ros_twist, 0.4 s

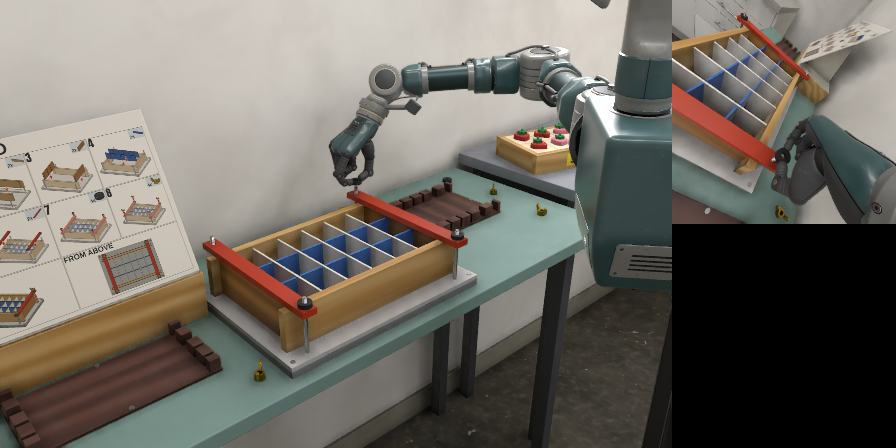R 502 -401 105, 0 0 -100, 65 76 0, 9, tips 18 30 106, 18 63 108, 6 45 64, -10 41 58, -22 42 52. Base. Camera 275 926 660, 18 -88 -43, -98 -19 -3

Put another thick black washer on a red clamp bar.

twist: {linear: {x: 0.002, y: 0.000, z: -0.018}, angular: {x: 0.02, y: -0.02, z: 0.00}}
gripper: {position: 0.000}
thumb: {thumb_x: -0.002, thumb_y: -0.003, thumb_z: 0.001}
index: {index_x: 0.000, index_y: 0.000, index_z: 0.000}
middle: {middle_x: 0.000, middle_y: 0.000, middle_z: 0.000}
ring: {ring_x: 0.000, ring_y: 0.003, ring_z: -0.001}
little: {little_x: 0.000, little_y: 0.000, little_z: 0.000}
cmd_vel: {linear: {x: 0.000, y: 0.000}, angular: {z: 0.000}}
